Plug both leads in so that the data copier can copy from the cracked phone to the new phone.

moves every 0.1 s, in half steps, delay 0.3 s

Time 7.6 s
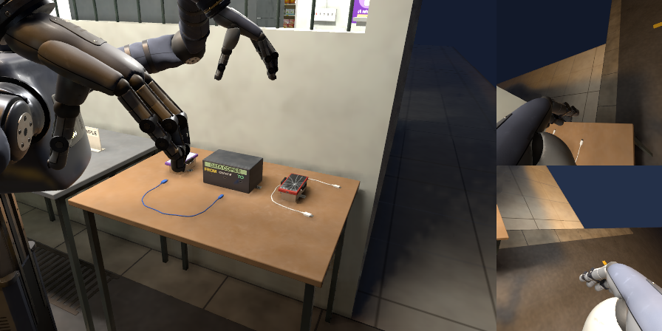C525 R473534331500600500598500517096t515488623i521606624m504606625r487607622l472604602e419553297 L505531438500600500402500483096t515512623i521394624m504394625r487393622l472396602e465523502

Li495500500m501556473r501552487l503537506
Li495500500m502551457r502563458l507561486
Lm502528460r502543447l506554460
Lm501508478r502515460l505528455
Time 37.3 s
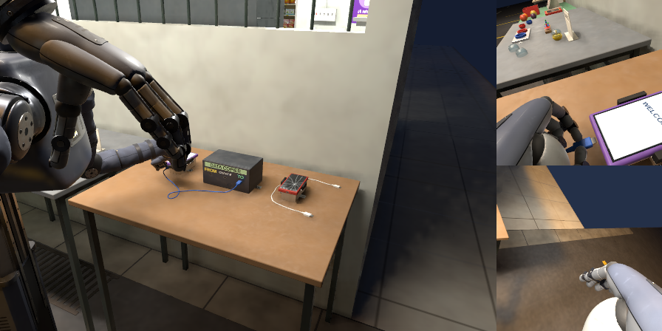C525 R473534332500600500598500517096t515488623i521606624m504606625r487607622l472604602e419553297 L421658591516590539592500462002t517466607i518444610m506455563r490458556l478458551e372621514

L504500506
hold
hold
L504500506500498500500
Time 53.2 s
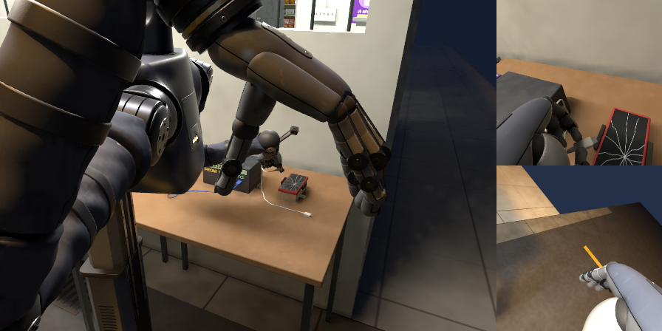C525 R516534316500600500600500494096t515488623i521606624m504606625r487607622l472604602e455553295 L538640548540590517539500408002t518466607i518444609m507455563r490457556l478458551e450617522

L496530446498462500500e538520426
L510532464498464500500e548518416
L520532476500464500500e558512414
L528534482500464502500e566504424
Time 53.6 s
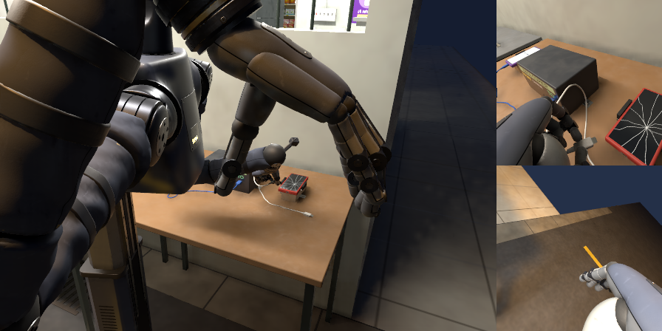C525 R516534316500600500600500494096t515488623i521606624m504606625r487607622l472604602e455553295 L532645532533590527563500422002t518466607i518444609m507455563r490457556l478458551e454623505

L530532488500464502500e570500438
L528530490500466500500e566496452
L526528502500472500500
L526524520498482500500e544496508
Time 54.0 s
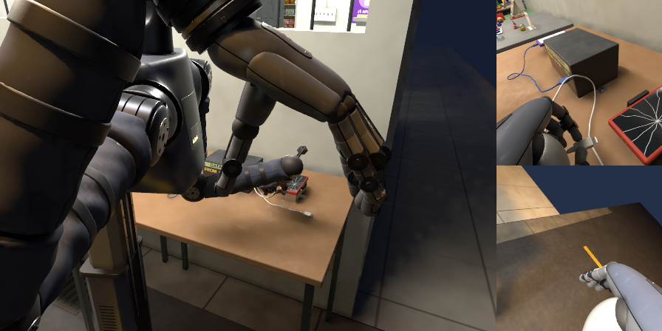C525 R516534316500600500600500494096t515488623i521606624m504606625r487607622l472604602e455553295 L536652527524591535582500443002t518466607i518444609m507455563r490457556l478458551e466626487

L518514526498492498500e528498522
L508506514500498498500
L502500504500500500500
hold
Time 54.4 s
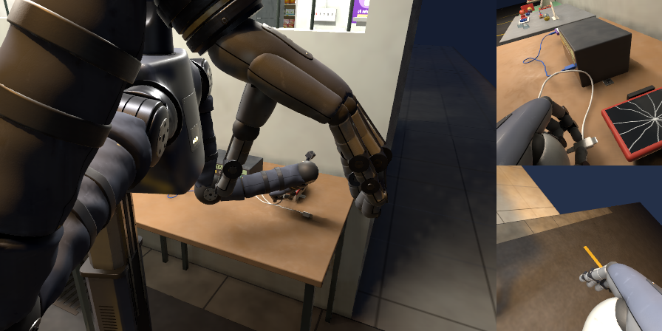C525 R516535316500600500600500494096t515488623i521606624m504606625r487607622l472604602e455553295 L541658528518591538591500458002t518466607i518444609m507455563r490457556l478458551e479625482

hold
hold
L500500506500496500500
L502498510500494500500
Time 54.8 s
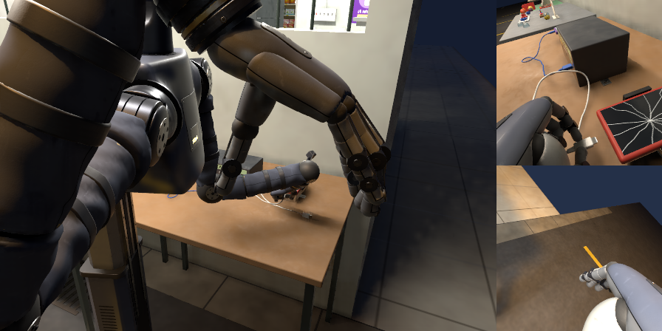C525 R516534316500600500600500494096t515488623i521606624m504606625r487607622l472604602e455553295 L542658530517591538591500459002t518466607i518444609m507455563r490457556l478458551e480625484

L506498512500496500500
L506498514500498500500
L504500512500498500500
L504500508
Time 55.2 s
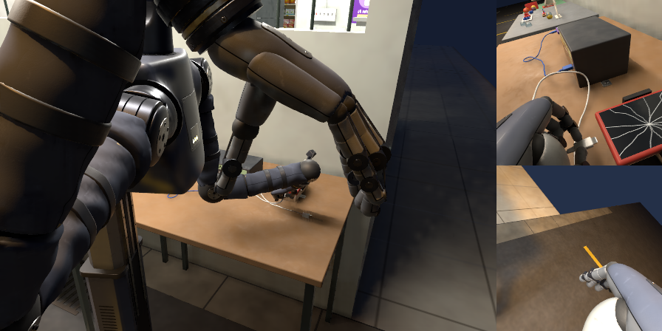C525 R516534316500600500600500494096t515488623i521606624m504606625r487607622l472604602e455553295 L542658531516591539592500461002t518466607i518444609m507455563r490457556l478458551e481624484

L502500506
L502500506
hold
L502500506
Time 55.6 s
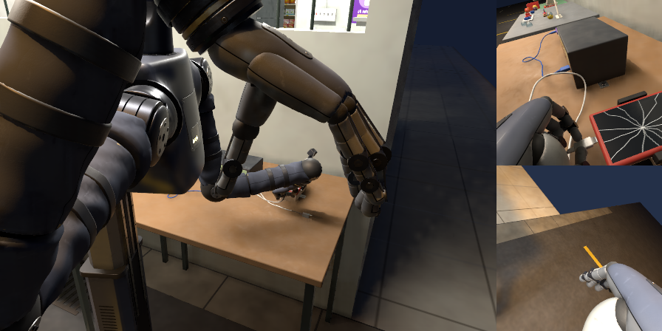C525 R516534316500600500600500494096t515488623i521606624m504606625r487607622l472604602e455553295 L544658533516591539593500462002t518466607i518444609m507455563r490457556l478458551e483624485

hold
hold
hold
L504500506500498500500
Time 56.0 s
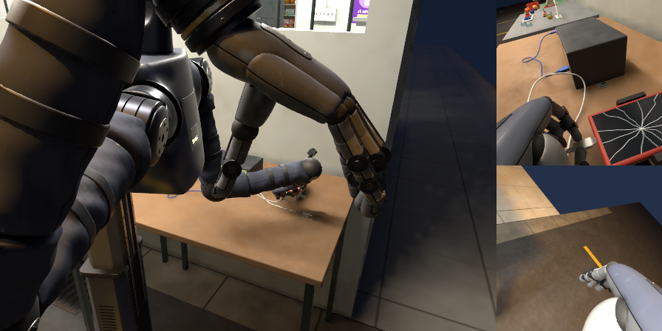C525 R516535316500600500600500494096t515488623i521606624m504606625r487607622l472604602e455553295 L544658534516591539593500462002t517466607i518444609m507455563r490457556l478458551e483624486

L504500510500496500500
L506500512
L506500512500496498500
L506502512
L508502514502498500500
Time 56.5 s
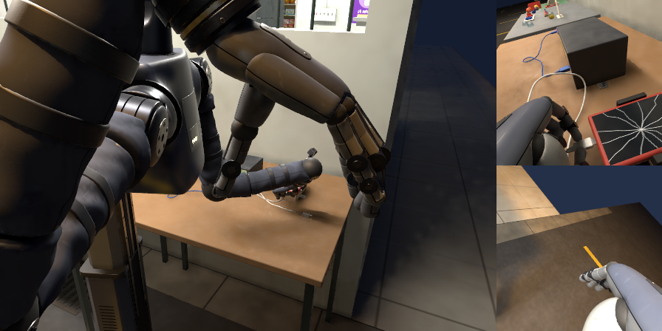C525 R516535316500600500600500494096t515488623i521606624m504606625r487607622l472604602e455553295 L544658534515591539593500464002t517466607i518444609m507455563r490457556l478458551e484624486

L508500516502498500500t504480487i505521484
L508500514500498500500
L506502512500498500500
hold
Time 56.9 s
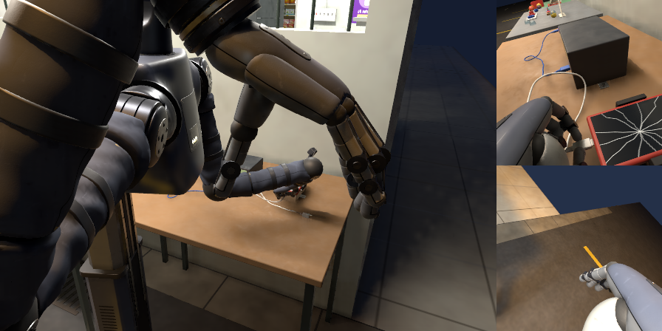C525 R516535316500600500600500494096t515488623i521606624m504606625r487607622l472604602e455553295 L544658535515591539594500465002t515466607i518443609m507455563r490457556l478458551e485624486

hold
hold
L502500508500506500500
L500500502500512500500e480504512
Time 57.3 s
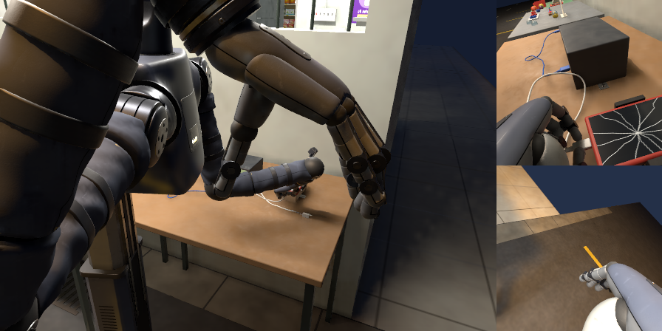C525 R516535316500600500600500494096t515488623i521606624m504606625r487607622l472604602e455553295 L544658535514591540594500467002t515466607i518443609m507455563r490457556l478458551e486623486

L498502498500516500500
L496502494500516500500
L496502494500510500500
hold
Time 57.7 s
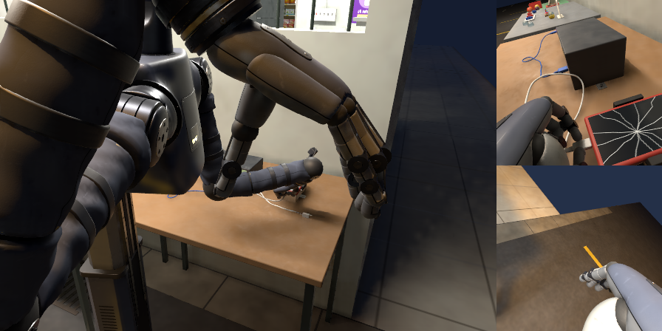C525 R516535316500600500600500494096t515488623i521606624m504606625r487607622l472604602e455553295 L544658535516591539593500463002t516466607i519443609m507455563r490457556l478458551e484624487

hold
hold
hold
L498500498t501489494i502511493
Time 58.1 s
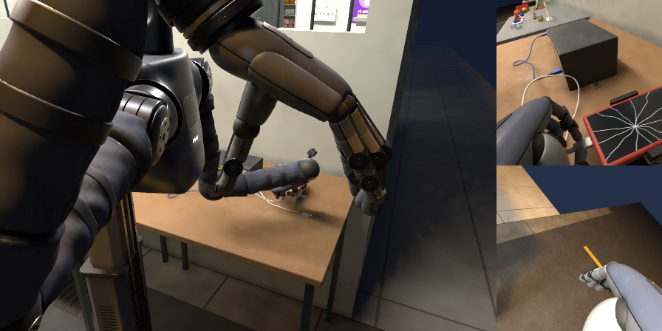C525 R516534316500600500600500494096t515488623i521606624m504606625r487607622l472604602e455553295 L544658535519590538590500456002t517466607i519444609m507455563r490457556l478458551e481625488

L500500500t500499500i500501500
L500500502t500502500i500499500
L500496500t500503500i500497500
L498476494t500504500i499495500e500500488
L496454486498504500500t500507500i499490499m500501503r500501502l500501501e502498466
L496446480498512500500t500507500i499489499m500501507r500503503l501503503e496498462
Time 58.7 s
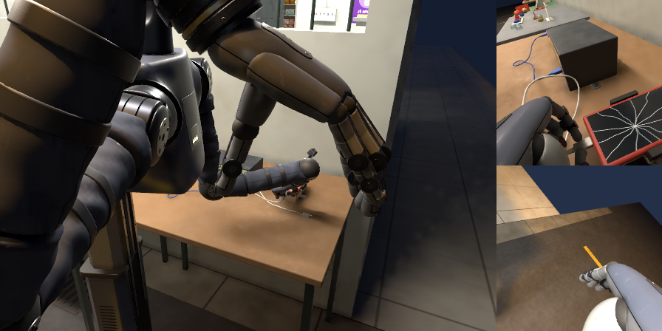C525 R516534316500600500600500494096t515488623i521606624m504606625r487607622l472604602e455553295 L544658535519591538590500456003t517467608i519444609m507455563r490457556l478458551e481624488

L498450476498522502500t500504500i499492499m500502507r500502506l500501504e488500478
L504468480498530504500t500501499m500501507r500501504l500501503e478504504
L508486484498534502500m500500505r500500503l501500506e474506526
L510494488498532502500r500500502e474506536
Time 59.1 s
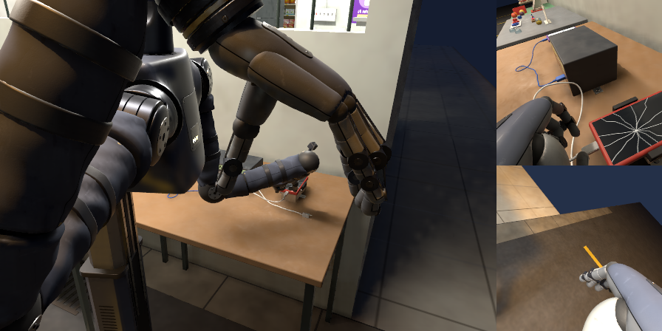C525 R516534316500600500600500494096t515488623i521606624m504606625r487607622l472604602e455553295 L544650532521591536588499452014t517474607i518434608m507456566r490459558l478459552e481624483

L510496488496530502500r500500502e478502528
L508494488496526502500r500500502l500500501
L506496490498522502500r500500502
L504498494r500500502
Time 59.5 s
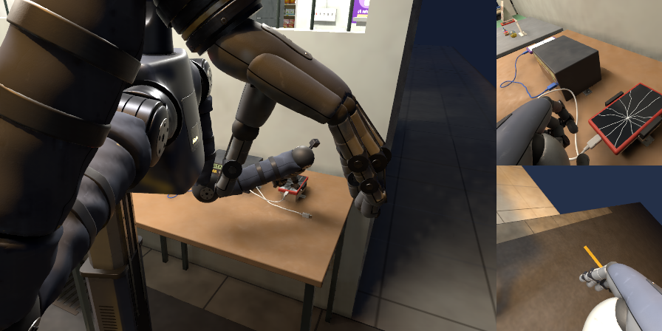C525 R516534316500600500600500494096t515488623i521606624m504606625r487607622l472604602e455553295 L545645528526592529574500433017t517475606i517430608m507457573r490460562l479461558e476625487

Lm500500501r500500502
hold
L500500502
hold
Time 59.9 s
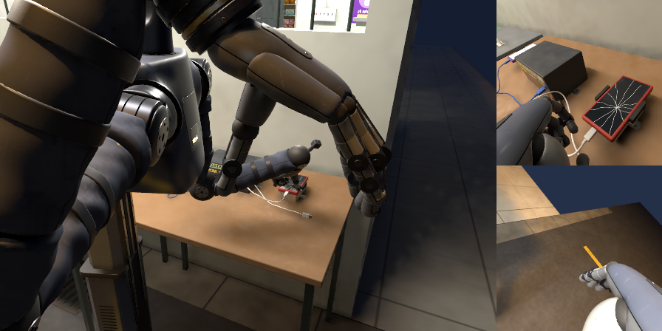C525 R516534316500600500600500494096t515488623i521606624m504606625r487607622l472604602e455553295 L547644526529593523563500422017t517475606i517430608m507456574r490460565l479461559e473625489

hold
L500480500500512500500
L502464498500524502500
L506472494500530502500
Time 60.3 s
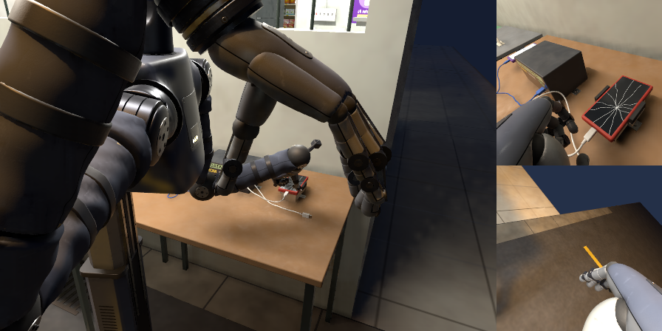C525 R516534316500600500600500494096t515488623i521606624m504606625r487607622l472604602e455553295 L547644526529593523563500422017t517475606i517430608m507457574r490460566l479461559e473625489

L510484492500534502500
L512494490500536502500e480500530
L514498488500536502500
L514500488498536502500
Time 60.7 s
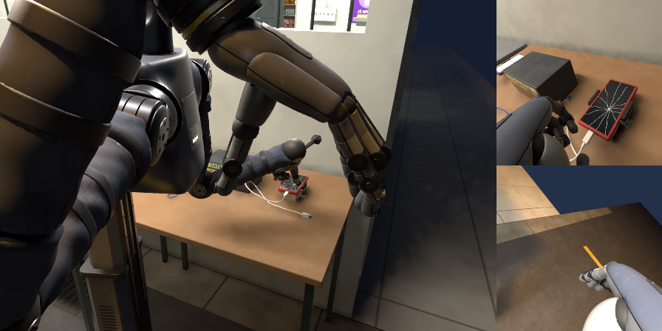C525 R516534316500600500600500494096t515488623i521606624m504606625r487607622l472604602e455553295 L548639525532593518548500412017t517475606i517430608m507457574r490460566l479461559e471625492

L514500488498536502500
L514500488500536502500
L514500488500536502500e482494536
L514500488500536500500e486490548
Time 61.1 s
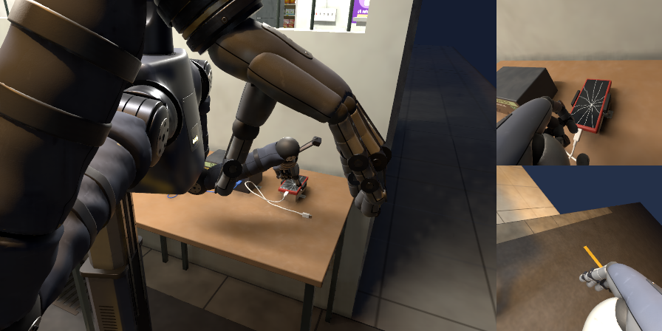C525 R516534316500600500600500494096t515488623i521606624m504606625r487607622l472604602e455553295 L551638522534594508522500402017t517475606i517430608m507457574r490460566l479461559e467625498

L514500488500536502500e486488548
L514504488498534502500e488490538
L514510490498534502500
L512532490500536502500
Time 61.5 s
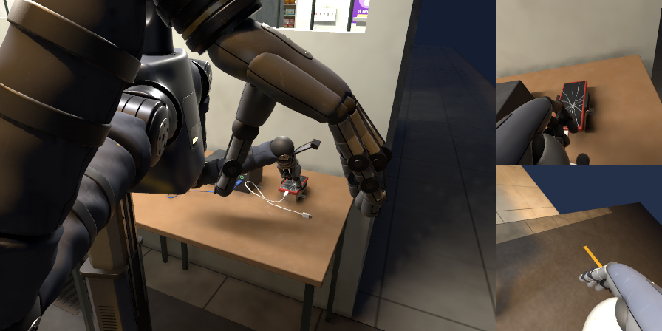C525 R516534316500600500600500494096t515488623i521606624m504606625r487607622l472604602e455553295 L554639519533594499495501400017t517475606i517430608m507457574r490460566l479461559e463624506

L510556492500534502500
L506576494500528500500
L504586498500520500500e472488520
L502578500498514500500
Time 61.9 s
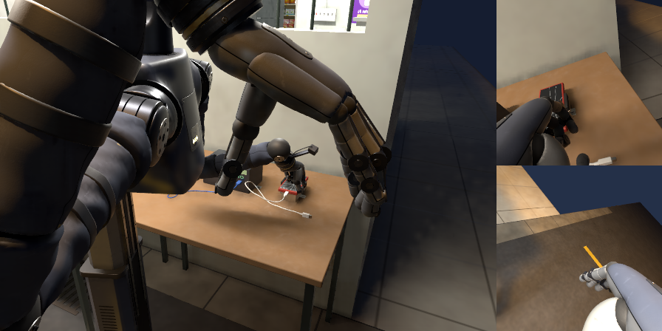C525 R516534316500600500600500494096t515488623i521606624m504606625r487607622l472604602e455553295 L557643516530595490469500405017t517475606i517430608m507457574r490460566l479461559e460622513

L500562500498510500500
L498534500
L498510500
hold
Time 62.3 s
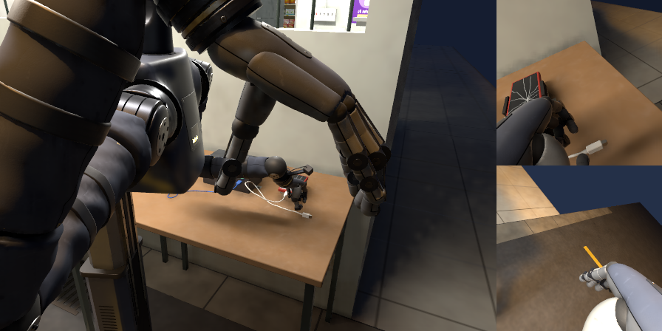C525 R516534316500600500600500494096t515488623i521606624m504606625r487607622l472604602e455553295 L558660515527595486455499411017t517475606i517430608m507457574r490460566l479461559e454619518

L500500500
L502502500
L510512496502500500500
L516522490
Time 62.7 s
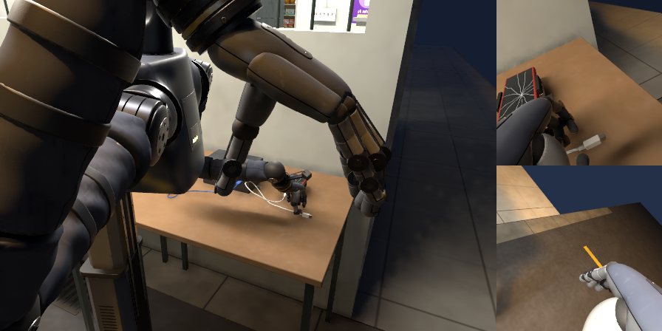C525 R516534316500600500600500494096t515488623i521606624m504606625r487607622l472604602e455553295 L558663515527595485454500411017t517475606i517430608m507457574r490460566l479461559e453619517

L516524490
L510520492
L504512492
L498502492
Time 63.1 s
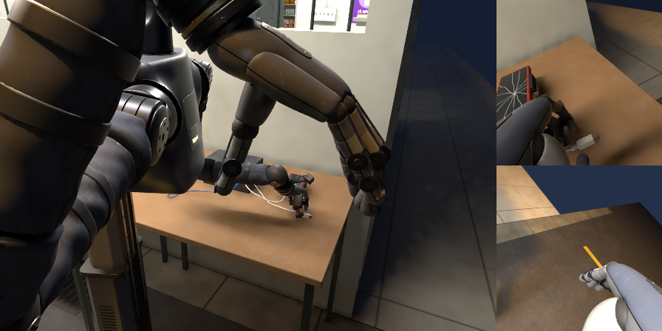C525 R516534316500600500600500494096t515488623i521606624m504606625r487607622l472604602e455553295 L560666514527595486454500411017t517475606i517430608m507457574r490460566l479461559e455620516

L494496490
L492494488
L492494486
L492498484
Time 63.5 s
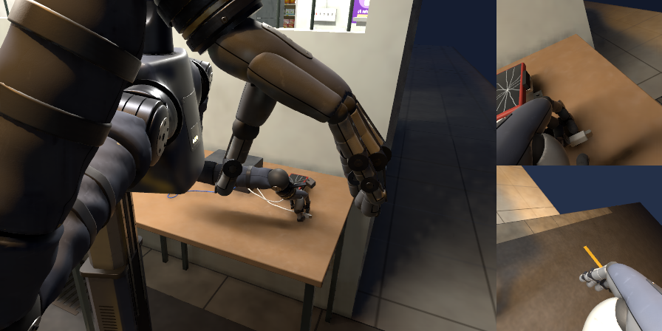C525 R516534316500600500600500494096t515488623i521606624m504606625r487607622l472604602e455553295 L561668512527595486454500411017t517475606i517430608m507457574r490460566l479461559e456621514

L490500482
L490500484
L496494496
L500490510e500496516
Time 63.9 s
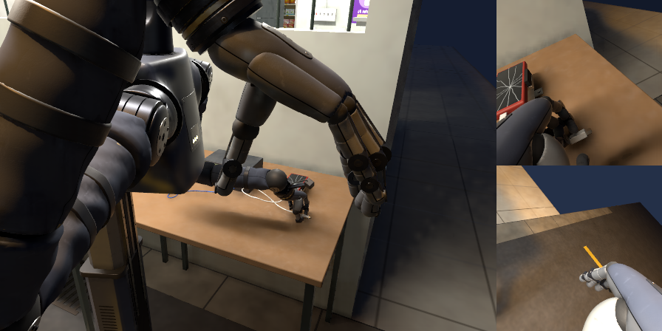C525 R516534316500600500600500494096t515488623i521606624m504606625r487607622l472604602e455553295 L559667509527595486454500411017t517475606i517430608m507457574r490460566l479461559e455621512

L500490526
L498496532
L498498522
hold
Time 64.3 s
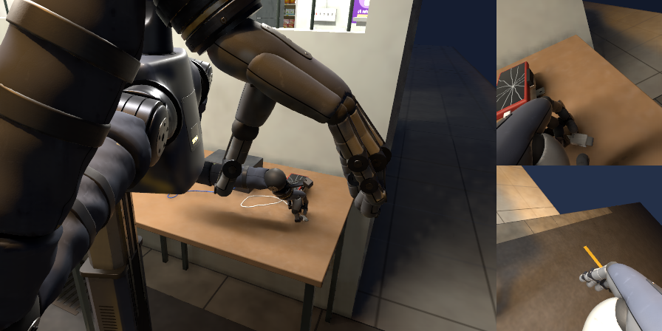C525 R516535316500600500600500494096t515488623i521606624m504606625r487607622l472604602e455553295 L558666509527595486454500411017t517475606i517430608m507457574r490460566l479461559e454621513

hold
hold
L502502500500516500500
L502502500500532500500
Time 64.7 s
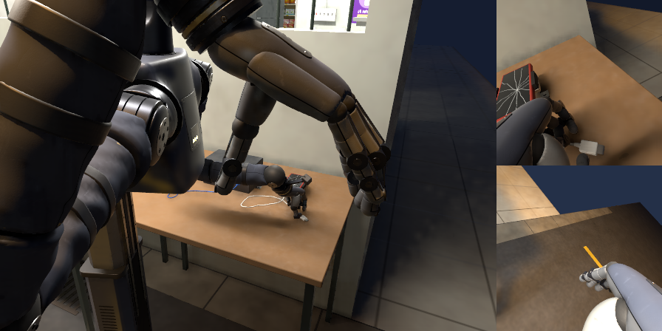C525 R516534316500600500600500494096t515488623i521606624m504606625r487607622l472604602e455553295 L558666513527595486454500411017t517475606i517430608m507457574r490460566l479461559e454620515

L502502502500536500500
L502502502498536500500
L504502500500538500500
L504504500500538500500e508464564
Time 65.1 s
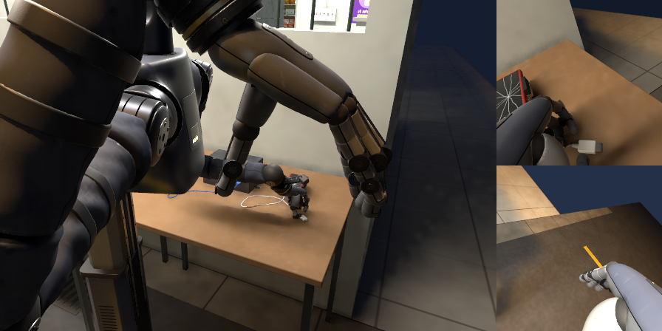C525 R516534316500600500600500494096t515488623i521606624m504606625r487607622l472604602e455553295 L558666512525595482441500419017t517475606i517430608m507457574r490460566l479461559e453618520

L504504500498536500500
L504504502498534500500
L502516502500526500500
L502522500500516498500
